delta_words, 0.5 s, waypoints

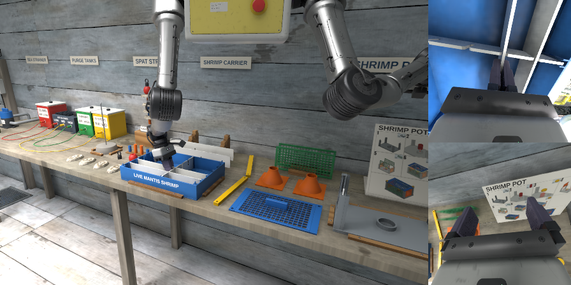R 685 124 893, 37 61 70, 88 1 -47, 94. L -198 477 1060, 29 95 -15, -46 0 -89, 3. Base. Camera 532, 0 32 95, 100 0 0

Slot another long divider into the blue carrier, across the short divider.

R right 0 L up 4 tipaway 0 open 12
